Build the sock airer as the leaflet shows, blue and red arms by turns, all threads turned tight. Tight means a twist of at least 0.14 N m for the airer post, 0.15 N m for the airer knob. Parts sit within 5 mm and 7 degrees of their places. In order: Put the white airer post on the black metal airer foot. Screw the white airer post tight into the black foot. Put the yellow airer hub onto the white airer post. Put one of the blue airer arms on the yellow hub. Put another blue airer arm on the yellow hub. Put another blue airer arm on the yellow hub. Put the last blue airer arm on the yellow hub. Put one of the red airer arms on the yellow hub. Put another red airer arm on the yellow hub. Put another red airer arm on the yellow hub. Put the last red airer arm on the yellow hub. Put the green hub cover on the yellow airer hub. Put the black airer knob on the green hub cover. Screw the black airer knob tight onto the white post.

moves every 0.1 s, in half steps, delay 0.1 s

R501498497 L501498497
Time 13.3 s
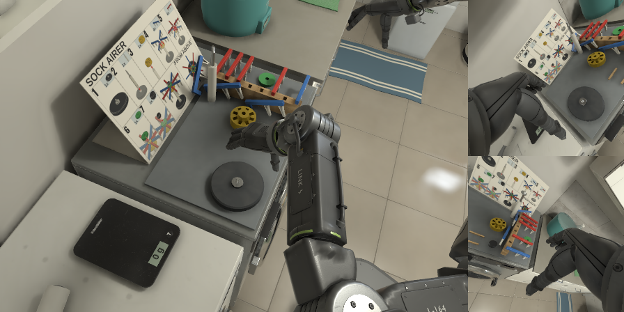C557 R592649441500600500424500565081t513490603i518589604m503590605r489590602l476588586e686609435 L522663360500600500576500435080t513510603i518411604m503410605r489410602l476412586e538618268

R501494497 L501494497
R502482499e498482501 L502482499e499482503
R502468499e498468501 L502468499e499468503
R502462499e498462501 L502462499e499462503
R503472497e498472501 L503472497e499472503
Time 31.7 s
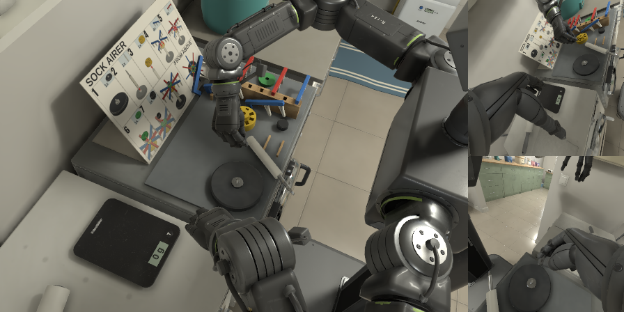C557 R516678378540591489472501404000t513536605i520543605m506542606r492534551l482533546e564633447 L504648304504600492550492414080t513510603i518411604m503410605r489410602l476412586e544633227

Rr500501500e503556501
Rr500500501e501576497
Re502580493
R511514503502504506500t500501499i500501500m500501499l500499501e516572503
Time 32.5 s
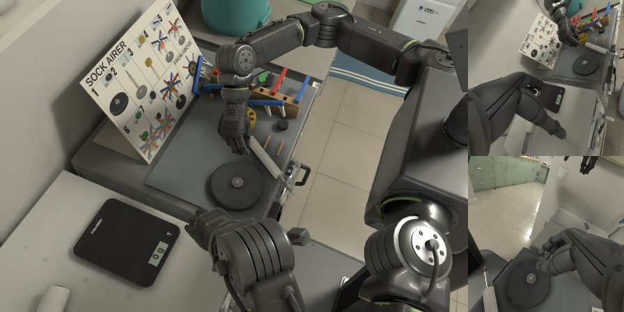C557 R520688379525596492460502408027t513520605i521560606m506559606r492535553l482533549e573650453 L504648304504600492550492414080t513510603i518411604m503410605r489410602l476412586e544633227

R573602518538550565500l500500502
R574598514543550566500t500498500l500500501
R573594510547550565500r500499501
R561574505541544556500
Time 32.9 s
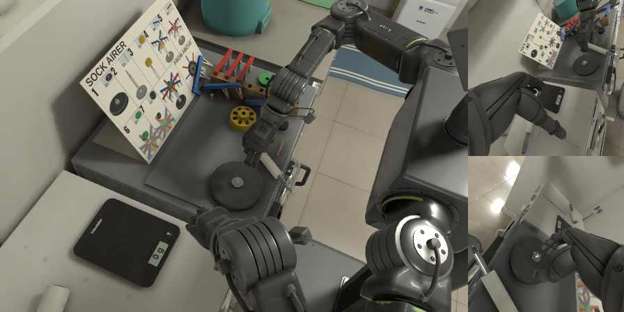C557 R531705383490599513436503424040t512513605i520565605m506565605r492534555l482533550e587656460 L504648304504600492550492414080t513510603i518411604m503410605r489410602l476412586e544633227

R543550503532534540500
R528532503521522525500
R520526504518516515500
R518526505514512512500
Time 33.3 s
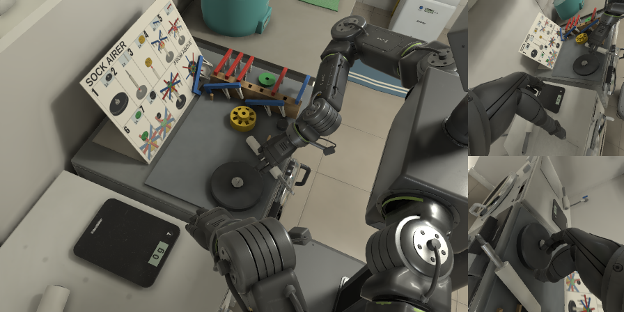C557 R536712385475592529424500435039t512513605i520565605m506565605r492534555l482533550e591667458 L504648304504600492550492414080t513510603i518411604m503410605r489410602l476412586e544633227

R518524505514512510500
R517522494513510513500e521558474
R515518489511508513500e570614445
R523524499514512512500e634660410
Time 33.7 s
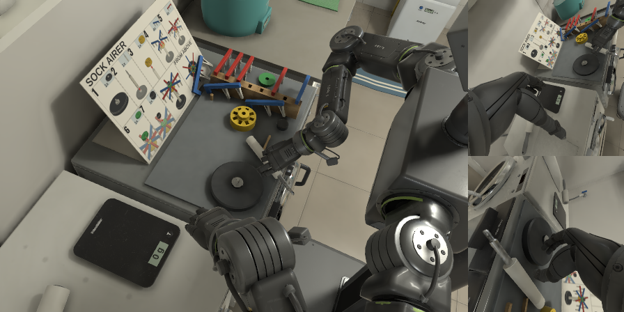C557 R538716384471588537420499439039t512513605i520565605m506565605r492533555l482533550e594676453 L504648304504600492550492414080t513510603i518411604m503410605r489410602l476412586e544633227

R538532513518516509500e678662387
R550536524520516508500e663614400
R542526520515512506500e610560437
R525514511
